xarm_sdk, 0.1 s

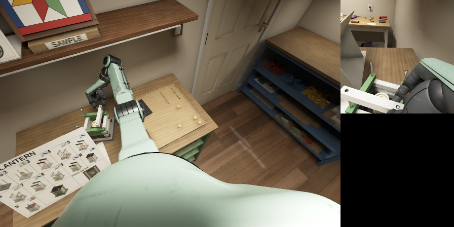R 683 201 181, -45 10 -89, 26 97 -2, 4, tips 21 40 148, 22 71 151, 8 54 76, -14 52 68. Base. Camera 97 -23 840, 52 -18 -83, -33 -95 0
arm.set_servo_cartesian([682.9, 201.2, 181.4, -178.4, -27.7, 164.2])
arm.set_gripper_position(27)
arm.move_thumb(20.6, 40.1, 148.5)
arm.move_index(22.1, 71.4, 150.6)
arm.move_middle(8.4, 54.5, 76.0)
arm.move_ring(-13.5, 51.6, 67.5)
base.move(0.0, 0.0, 0.0)

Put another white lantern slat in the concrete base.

arm.set_servo_cartesian([683.2, 201.3, 167.1, -178.9, -27.2, 164.5])
arm.set_gripper_position(0)
arm.move_thumb(22.8, 56.4, 143.4)
arm.move_index(24.1, 54.7, 144.6)
arm.move_middle(8.4, 54.0, 76.2)
arm.move_ring(-13.5, 50.7, 68.0)
